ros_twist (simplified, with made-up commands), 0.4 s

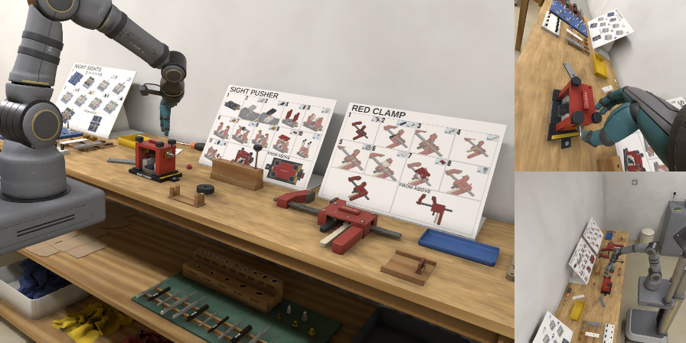R 457 -4 154, 1 0 -100, 66 76 0, 42, tips 13 12 105, 20 67 105, 6 67 105. Base. Camera -444 -924 422, 80 53 -28, 57 -82 7

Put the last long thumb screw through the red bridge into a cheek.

twist: {linear: {x: 0.113, y: -0.189, z: 0.006}, angular: {x: 0.01, y: 0.01, z: -0.59}}
gripper: {position: 0.042}
thumb: {thumb_x: 0.000, thumb_y: 0.000, thumb_z: 0.000}
index: {index_x: 0.000, index_y: 0.000, index_z: 0.000}
middle: {middle_x: 0.000, middle_y: -0.002, middle_z: 0.000}
cmd_vel: {linear: {x: 0.000, y: 0.000}, angular: {z: 0.000}}
